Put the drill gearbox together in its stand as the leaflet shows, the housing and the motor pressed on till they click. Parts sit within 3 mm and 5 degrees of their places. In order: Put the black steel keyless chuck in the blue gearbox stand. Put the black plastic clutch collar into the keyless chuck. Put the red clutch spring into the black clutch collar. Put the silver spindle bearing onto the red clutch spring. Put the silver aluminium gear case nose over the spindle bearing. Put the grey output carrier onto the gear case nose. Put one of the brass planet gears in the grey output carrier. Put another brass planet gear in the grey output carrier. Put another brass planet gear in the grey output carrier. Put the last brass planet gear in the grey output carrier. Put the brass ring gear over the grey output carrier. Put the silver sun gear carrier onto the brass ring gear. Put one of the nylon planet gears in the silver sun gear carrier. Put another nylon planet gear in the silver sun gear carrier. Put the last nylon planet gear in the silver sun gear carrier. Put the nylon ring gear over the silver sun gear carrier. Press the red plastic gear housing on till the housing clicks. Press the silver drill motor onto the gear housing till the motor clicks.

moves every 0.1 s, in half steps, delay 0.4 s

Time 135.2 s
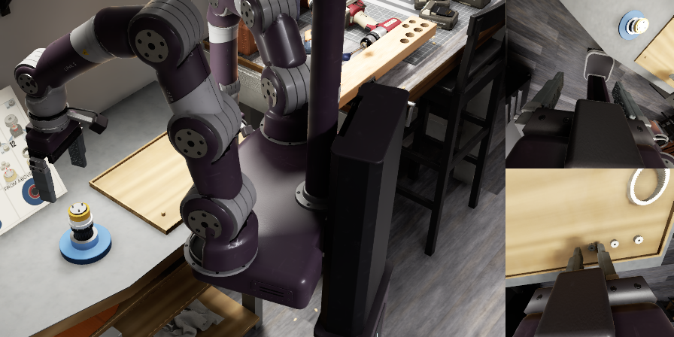C539 R477822643501600500565499576030e483696631 L409733518501600500536500593094e465642495

hold
R504500500
R505504502
R505512502
R505518502
R503516501
R502510499
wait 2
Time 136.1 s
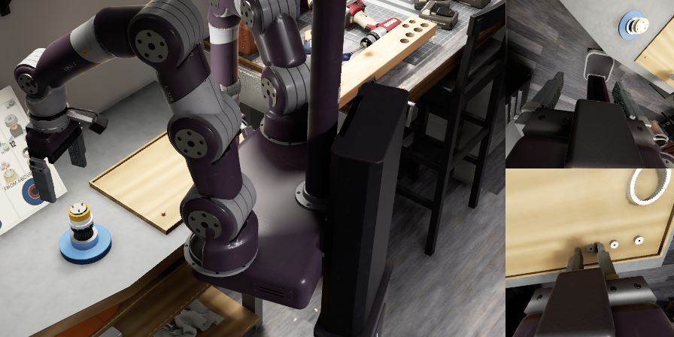C539 R478824643501600500565499576030e483699632 L409733518501600500536500593094e465642495

hold
R502498499501500502470
hold
hold
hold
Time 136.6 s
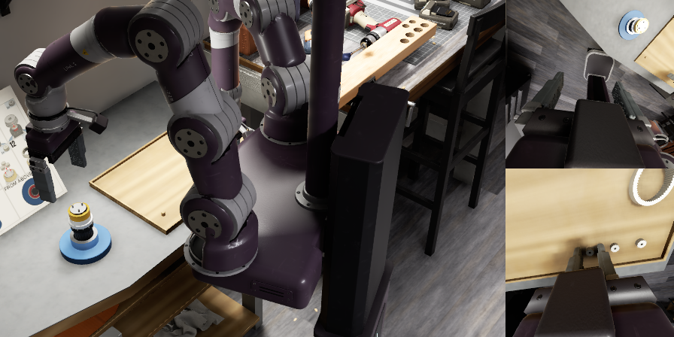C539 R478827644501600500565499576030e483700632 L409733518501600500536500593094e465642495

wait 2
R500488496
R494476492
R478462480
R461454464e474460459
R441454447e461460443
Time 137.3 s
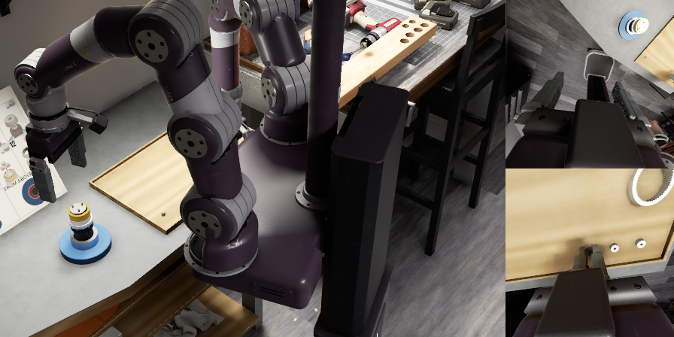C539 R478826644500600500565499576013e483699632 L409733518501600500536500593094e465642495

R429456433e454462434
R420458429
R418462426
R416462426
R417462428
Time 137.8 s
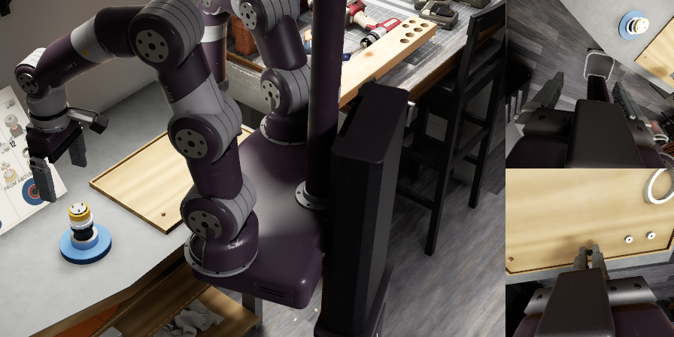C539 R466815634500600501565499576013e476690621 L409733518500600500536500593094e465642495

R417462428
R417462428
R417462428
R416462426
R416462426
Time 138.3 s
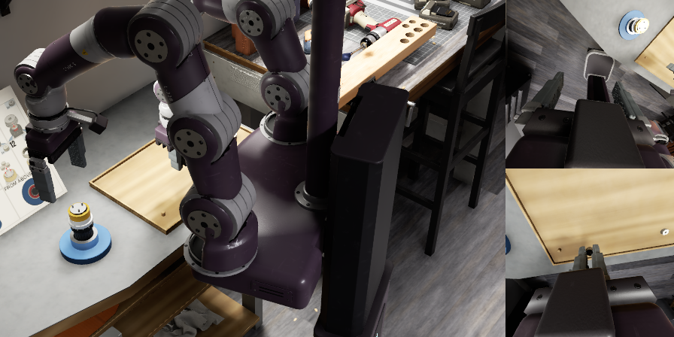C539 R443805616501600501565499576013e465682603 L409733518500600500536500593094e465642495

R417460428
R415462429
R415462429
R415464429
R417470428
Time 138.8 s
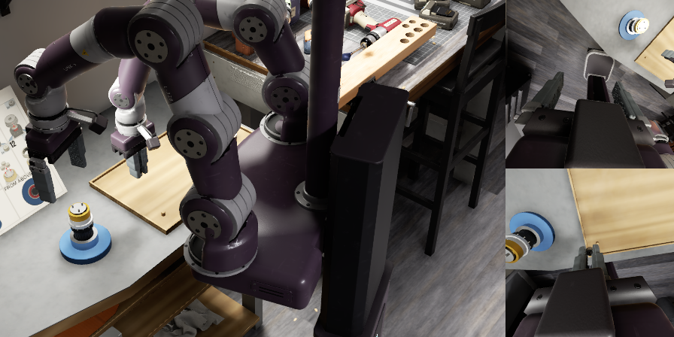C539 R421795597500600501565499576013e458679588 L409733518500600500536500593094e465642495

R425482435498500501500
R435494446
R455502462
R475506477
R490504489
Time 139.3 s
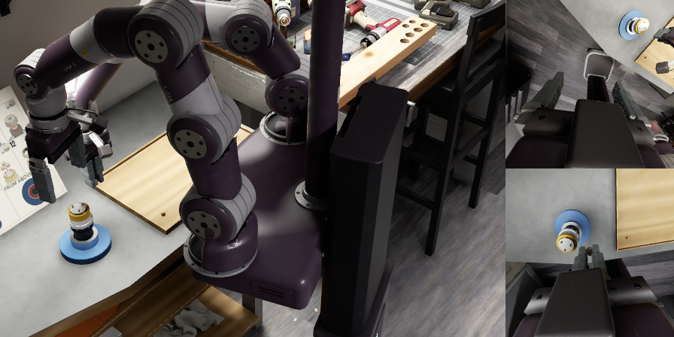C539 R400788579501600501565499576013e451683577 L409733518500600500536500593094e465642495

hold
hold
hold
hold
hold
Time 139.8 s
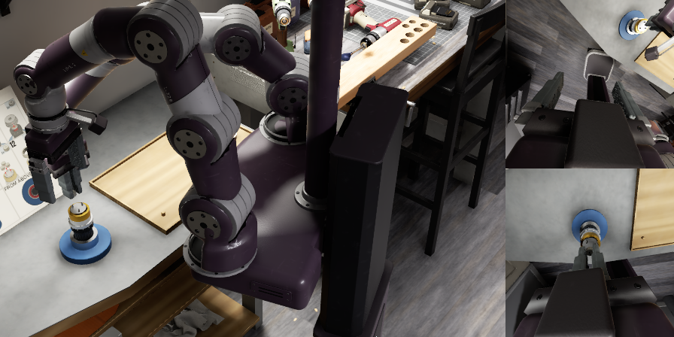C539 R393788573500600500565500576013e447687574 L409733518501600500536500593094e465642495

R502498504
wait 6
R499504498
R495512496
R495522496
R498528496
R501526497
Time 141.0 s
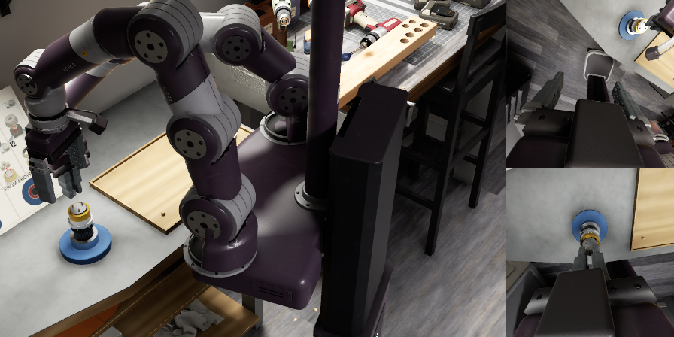C539 R393789574500600500565500576013e447688575 L409733518501600500536500593094e465642495

R502518499
R502510499
R502506499
hold
R503500501
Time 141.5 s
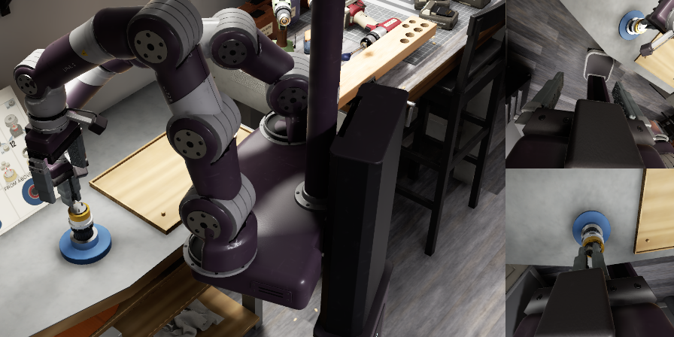C539 R391795573501600500565499576013e445693574 L409733518501600500536500593094e465642495

hold
hold
R503498501500500500510
R503498501500500500508
hold
hold
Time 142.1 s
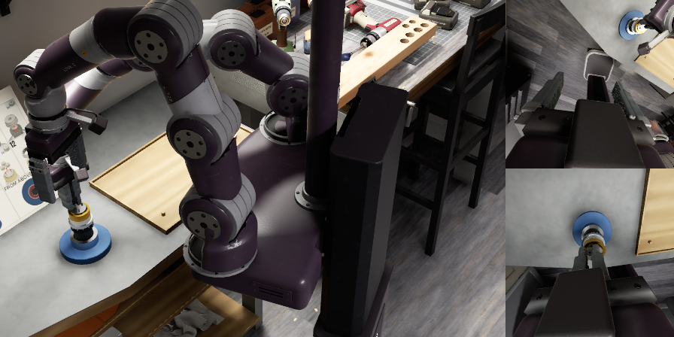C539 R391796573500600500565500576013e445693574 L409733518501600500536500593094e465642495

R503496501
R504488503
R510480506500500500509
R525476518
R541478535
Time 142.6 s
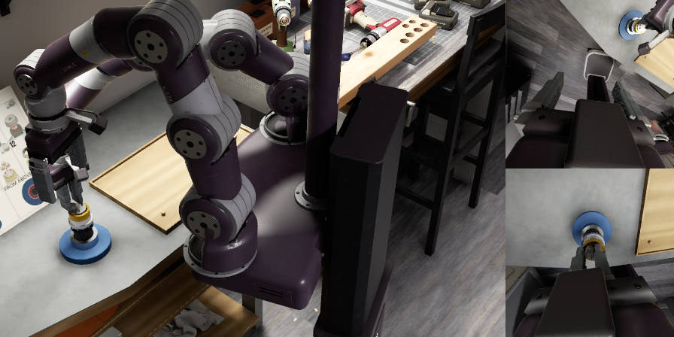C539 R391796573500600500565500576021e445693574 L409733518501600500536500593094e465642495

R562492553
R577506566
R585518573
R585524573
R587528572
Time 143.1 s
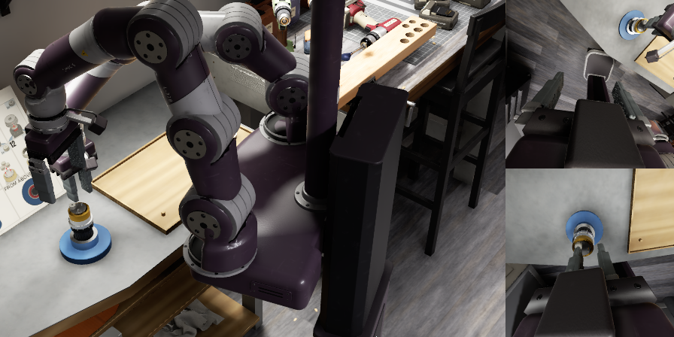C539 R399792579500600500565500576030e449686578 L409733517501600500536500593094e465642495

R587528572
R588528573
R588528573
R585528573
R585528573
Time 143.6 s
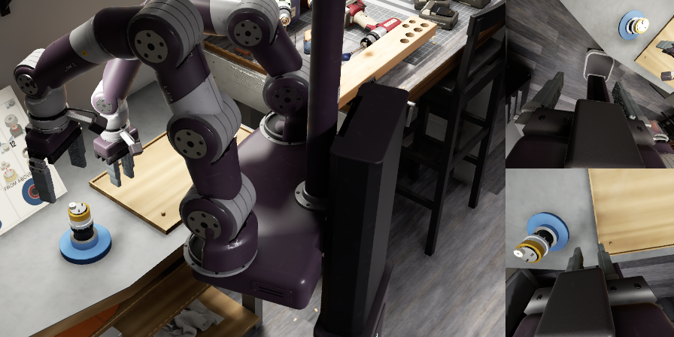C539 R421799598500600500565500576030e457681590 L409733518501600500536500593094e465642495

R585528573
R585528573
R585528573
R585528573
R585528571
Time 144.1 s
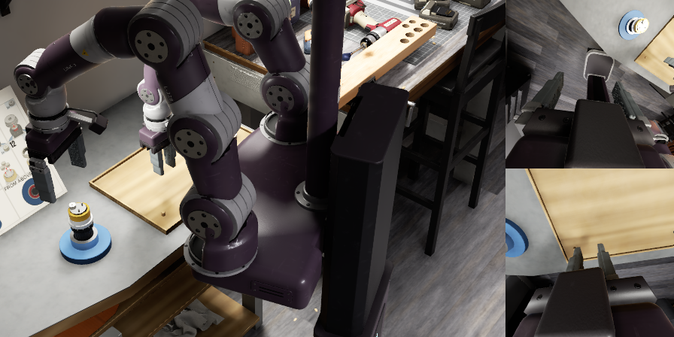C539 R443806617500600499565500576030e465683605 L409733518501600500536500593094e465642495

R585530571
R584530574
R583530572
R574528563
R561526552
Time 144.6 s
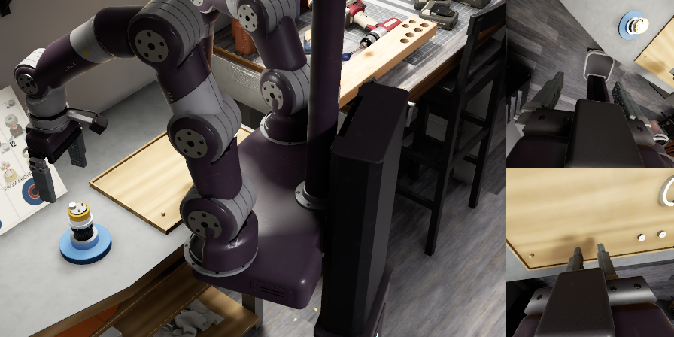C539 R466814636500600499565500576030e476689623 L409733518501600500536500593094e465642495

R542518537
R525512523
R513504511
hold
hold
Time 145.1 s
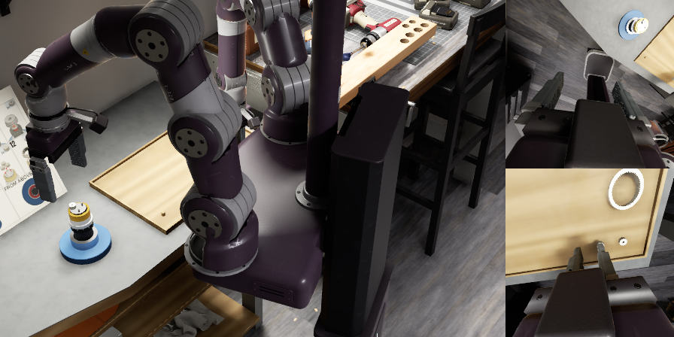C539 R483822651500600499565500576030e489696635 L409733518501600500536500593094e465642495

hold
hold
hold
R499498498
hold
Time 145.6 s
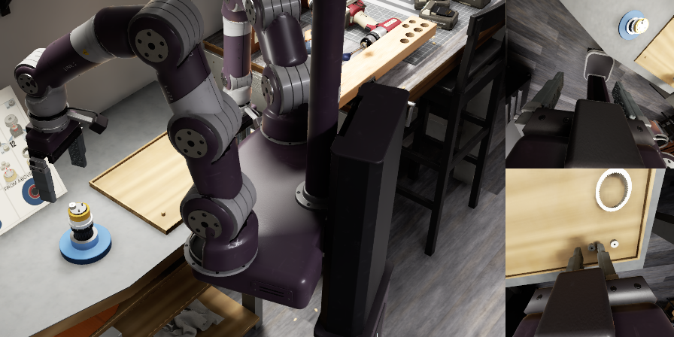C539 R485822652501600500565499576030e490697636 L409733518501600500536500593094e465642495

R501498497
hold
hold
R501498497
hold
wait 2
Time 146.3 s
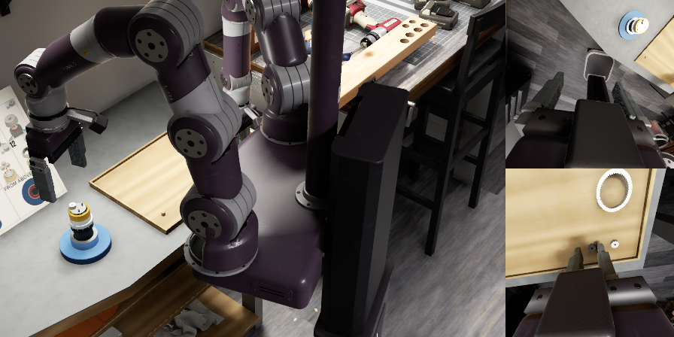C539 R484822652501600500565499576030e490697636 L409733518501600500536500593094e465642495

R503500501
R505506502
R505512502
R504516500
R504516498
R502510499
R502504499
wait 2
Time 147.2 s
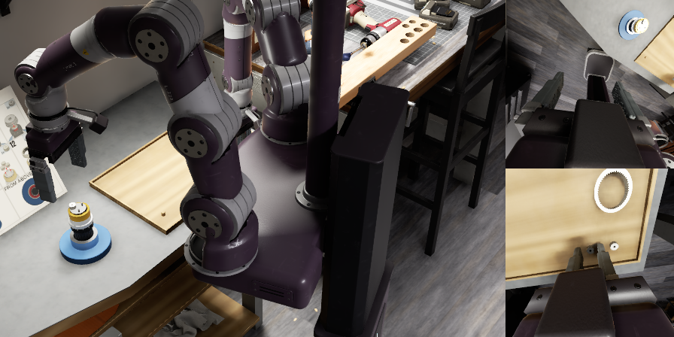C539 R485826653501600500565499576030e490700637 L409733518501600500536500593094e465642495

R501496497500500500470
hold
hold
hold
hold
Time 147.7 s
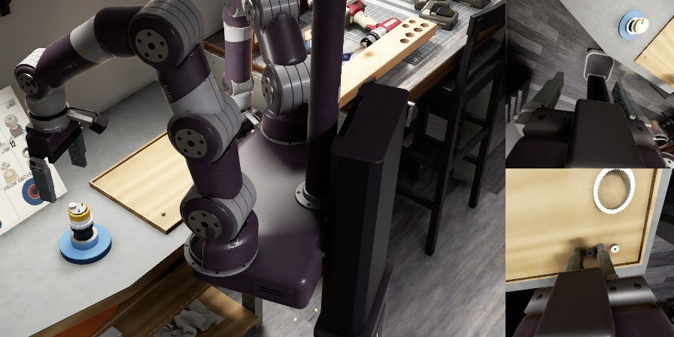C539 R485827653501600500565499576027e490701638 L409733518501600500536500593094e465642495

hold
R498490496
R495478494
R483464480
R466456466
R446456449
R433458436
R426462428
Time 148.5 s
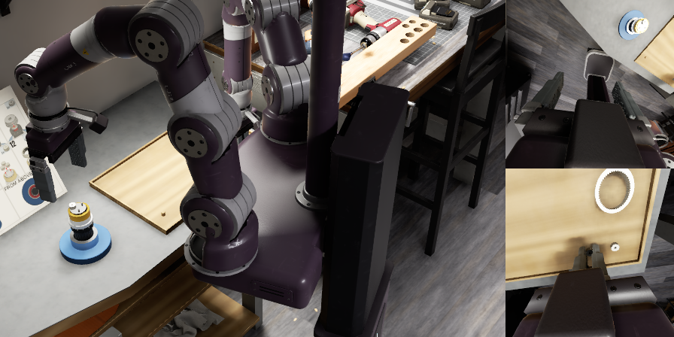C539 R484824652501600500565499576013e489697635 L409733518501600500536500593094e465642495

R423464425
R423466425
R423466425
R423466427
R423464427
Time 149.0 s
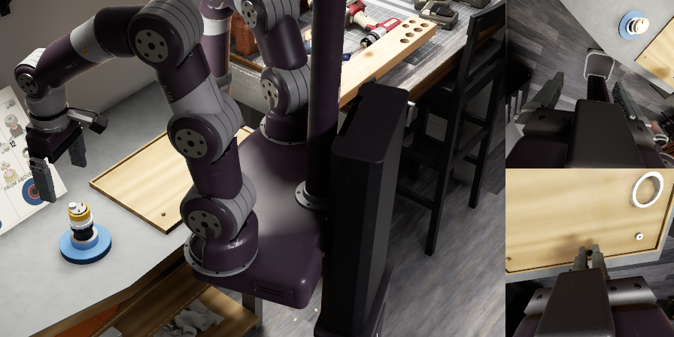C539 R468813638501600501565498576013e477687621 L409733518501600500536500593094e465642495

R423464427
R422464428
R421466426
R421466426
R422466428
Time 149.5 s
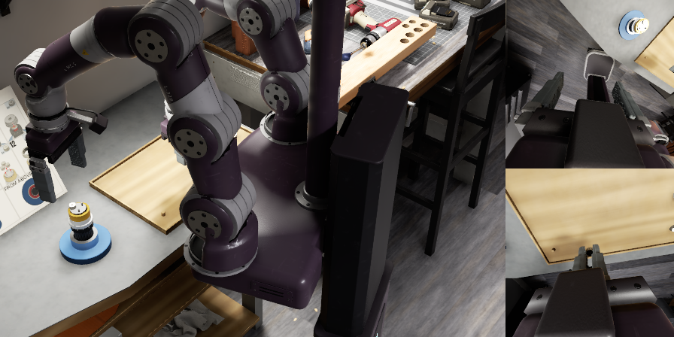C539 R447804619501600501565498576013e466680604 L409733518500600500536500593094e465642495

R422466428
R422464428
R422466428
R420470429
R420474429
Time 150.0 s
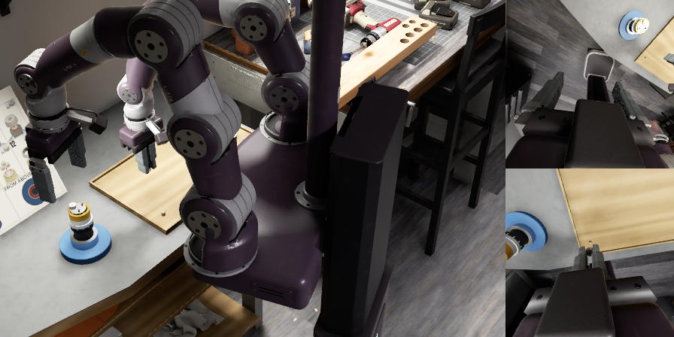C539 R426795601501600501565499576013e459677590 L409733518500600500536500593094e465642495

R431486437
R443496447
R461504464
R477506478
R490504489
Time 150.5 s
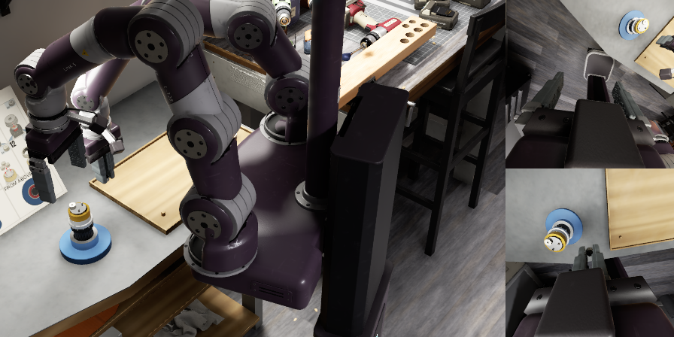C539 R405787582501600501565499576013e452680579 L409733518500600500536500593094e465642495

hold
hold
hold
hold
hold
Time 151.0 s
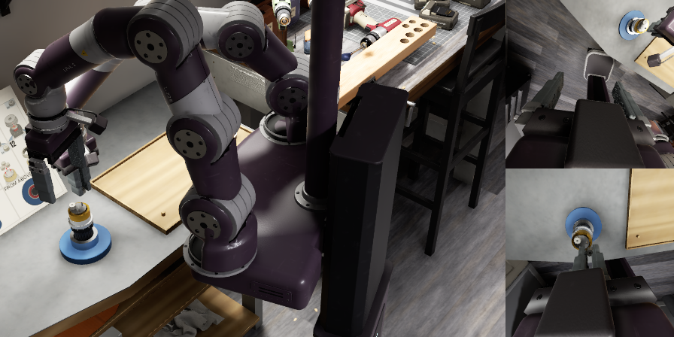C539 R397789575501600500565499576013e449684576 L409733518501600500536500593094e465642495

R504498503
hold
hold
hold
hold
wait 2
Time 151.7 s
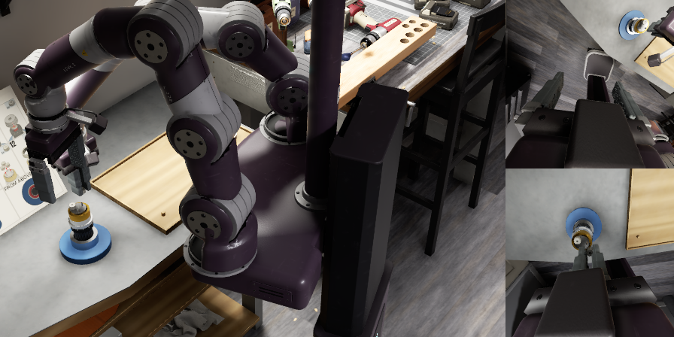C539 R397788576501600500565500576013e449684576 L409733518501600500536500593094e465642495

R501504497
R497512495
R496522493
R497528495
R499524498
R502518499
R503510501
R503506501
hold
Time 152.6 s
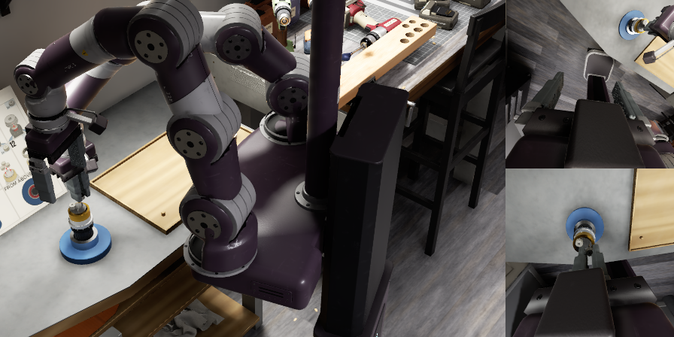C539 R396794574501600500565499576013e447689575 L409733518501600500536500593094e465642495

hold
R503500501
hold
hold
hold
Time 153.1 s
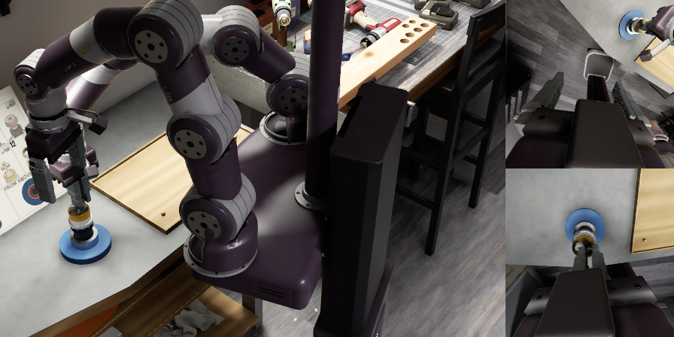C539 R396796574500600500565500576013e446690575 L409733518501600500536500593094e465642495

R502498499500500500510
R502498499500500500508
hold
hold
R504494503
R506484503
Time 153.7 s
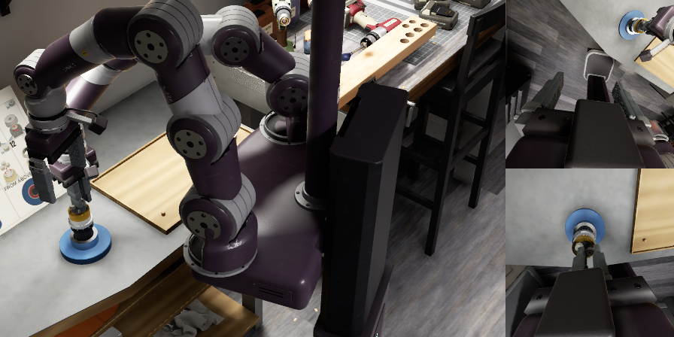C539 R396796574501600500565500576023e446690575 L409733518501600500536500593094e465642495

R516480514500500500509
R533482528
R550492544
R566504558
R576514568
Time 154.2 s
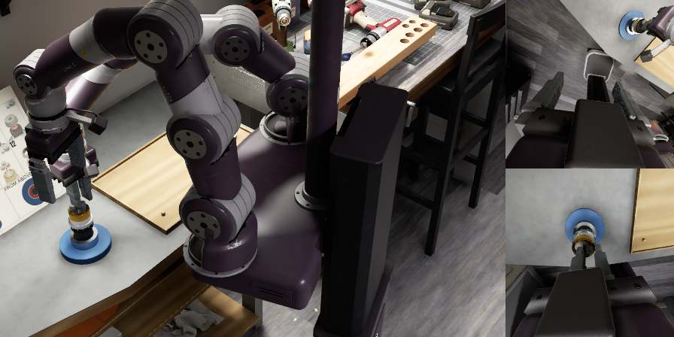C539 R397794575500600500565500576021e448688576 L409733518501600500536500593094e465642495

R580520571
R581522573
R581524573e531498547 Le500500500
R581524573
R582524570
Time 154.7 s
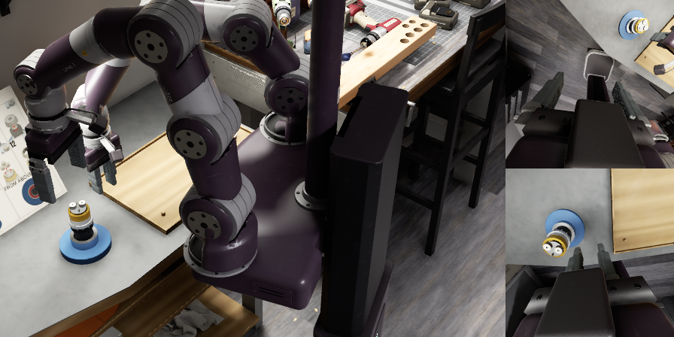C539 R412795589500600500565500576030e454681585 L409733518501600500536500593094e465642495

R582522570
R581522573
R581524573
R580524571
R580524571
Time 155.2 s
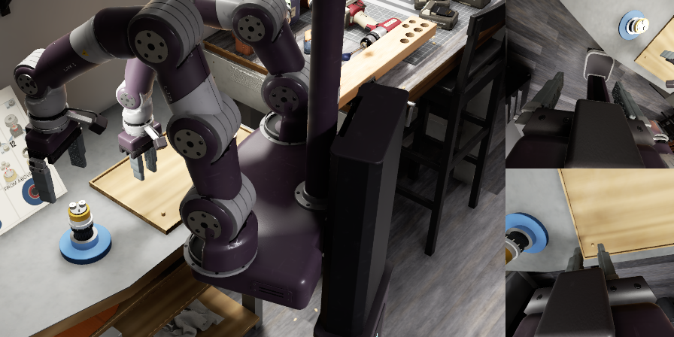C539 R433802607500600499565500576030e462681598 L409733518501600500536500593094e465642495

R580524571
R581524573
R581524573
R579522574
R578522572
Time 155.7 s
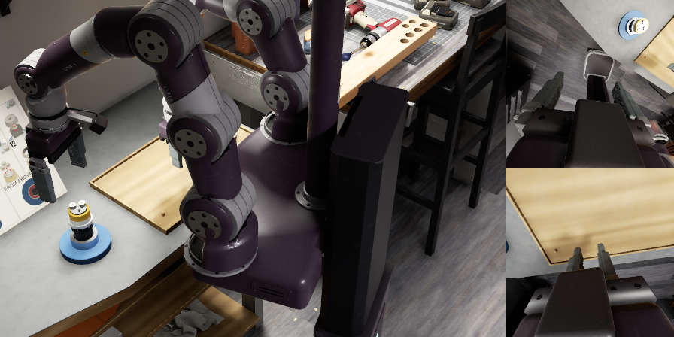C539 R454809626500600499565500576030e472685614 L409733518501600500536500593094e465642495

R578524572
R578526572
R573526566
R562524558
R546520544
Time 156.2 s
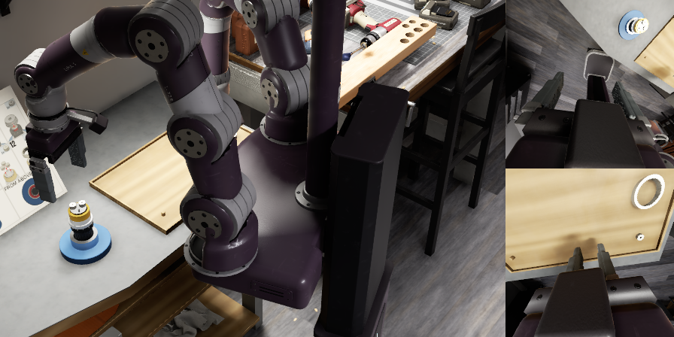C539 R475815645500600499565500576030e486691630 L409733518501600500536500593094e465642495

R530514527
R516506514
R507502505
hold
hold
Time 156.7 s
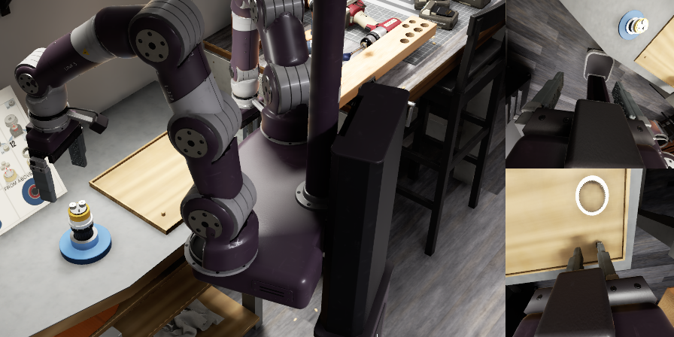C539 R491822660500600499565500576030e497698639 L409733518500600500536500593094e465642495

R501496497501500502500
hold
R502498499
hold
hold
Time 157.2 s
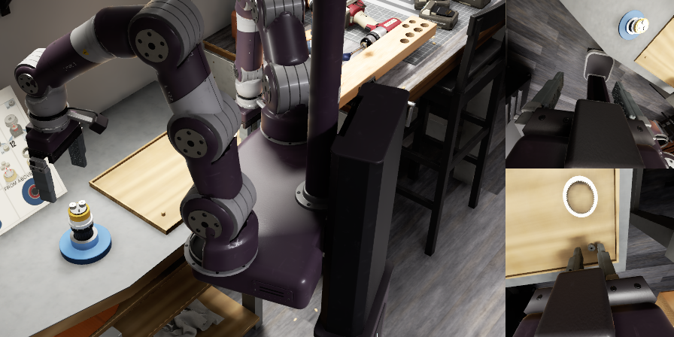C539 R492823661501600500565499576030e497698640 L409733518501600500536500593094e465642495

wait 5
R498498496
hold
R500496496
hold
hold
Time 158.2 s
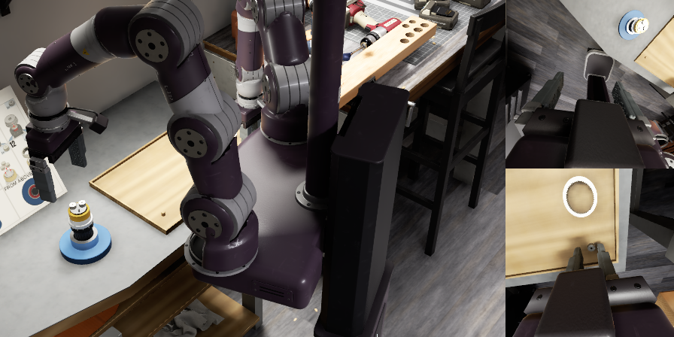C539 R492823661500600500565500576030e497698640 L409733518500600500536500593094e465642495

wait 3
R503502501
R504506503
R505512502
R504516500
R503514501
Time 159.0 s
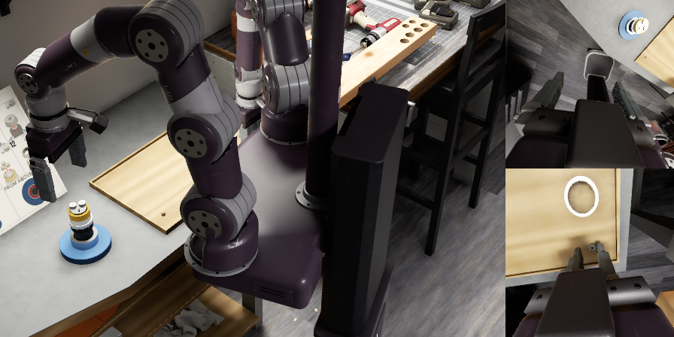C539 R492823661500600500565500576030e497698640 L409733518501600500536500593094e465642495

R502510499
hold
hold
hold
R501498497500500500470
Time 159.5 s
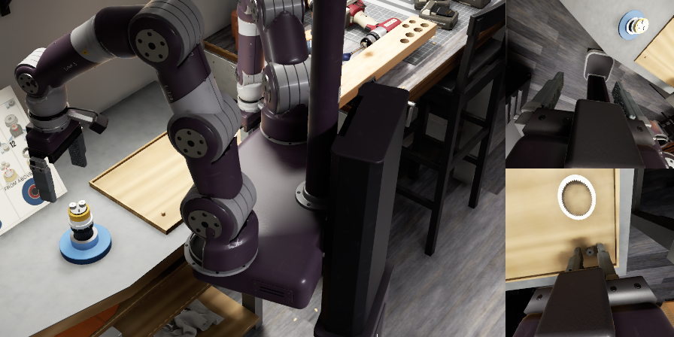C539 R493826662500600500565500576030e498702641 L409733518500600500536500593094e465642495

hold
hold
hold
hold
hold
R498488496
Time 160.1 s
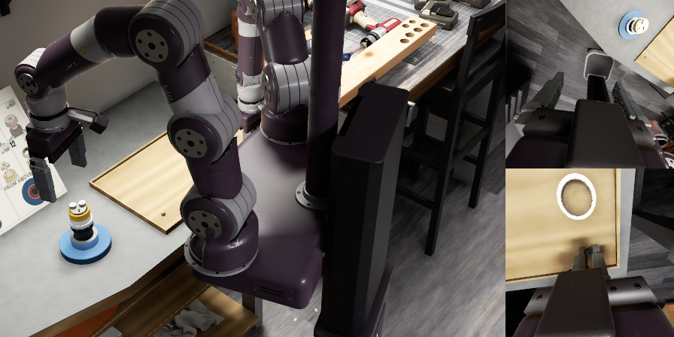C539 R493827661500600500565500576013e498702641 L409733518500600500536500593094e465642495

R494476492
R480464479
R464458462
R445456443
R432460430
R425466422
R423468423e443470439
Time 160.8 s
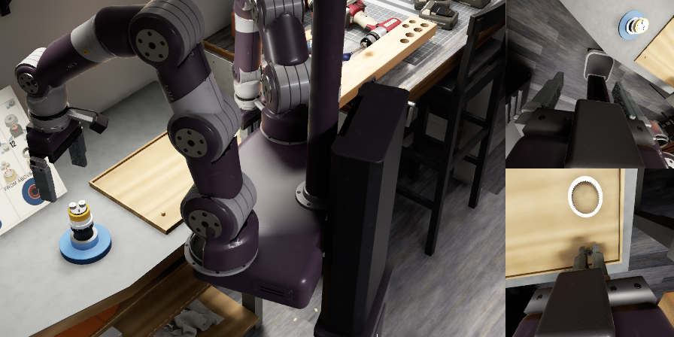C539 R489820658500600501565499576013e494696637 L409733518500600500536500593094e465642495

R423468423e446472436
R422468421e450474434
R422468421498500501500
R424470420
R423468423
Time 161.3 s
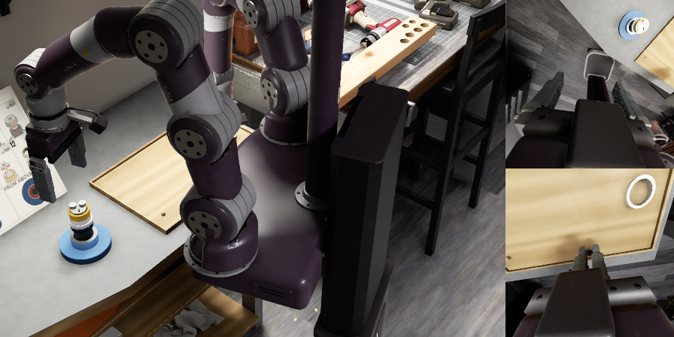C539 R469811639501600501565499576013e480686623 L409733518501600500536500593094e465643495

R421468422
R422468421
R423468423
R422468424
R421468422
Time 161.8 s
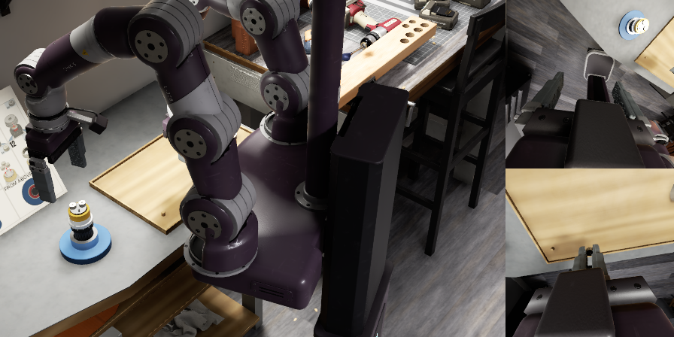C539 R448803619501600501565498576013e468680605 L409733518501600500536500593094e465642495

R422470424
R422470424
R422468424
R421468422
R421472422
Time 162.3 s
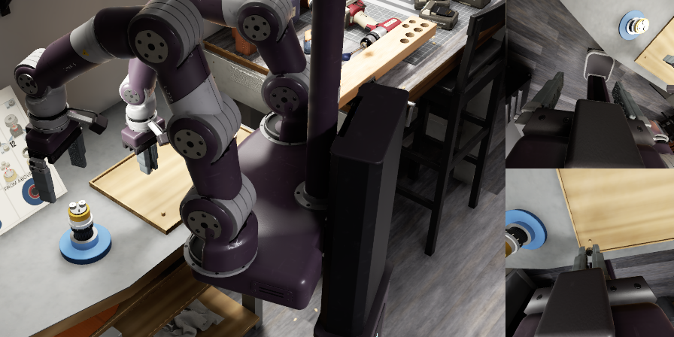C539 R427795599501600501565499576013e461677590 L409733518500600500536500593094e465642495

R422478424
R431488432
R441496443
R459504461
R476506476
